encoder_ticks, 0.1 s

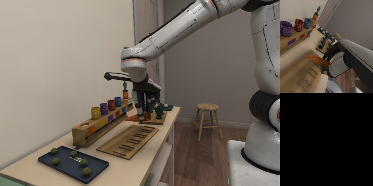R joints -18 6 116 -71 87 94, 533 -14 865, 3 -11 -99, 15 -98 11, 32, tips 21 38 176, 33 91 179, 9 92 178, -14 58 84, -30 58 76. Torso joints 356. Base. Camera 227 621 1103, 44 -88 -19, -90 -44 -4
1839,2120,3364,1245,3033,3120,32,21,38,176,33,91,179,9,92,178,-14,58,84,-30,58,76,356,0,0,2048

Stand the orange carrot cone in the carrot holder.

1813,2133,3304,1177,3125,2980,18,23,58,171,32,80,176,9,84,175,-15,59,81,-30,58,73,356,0,0,2048
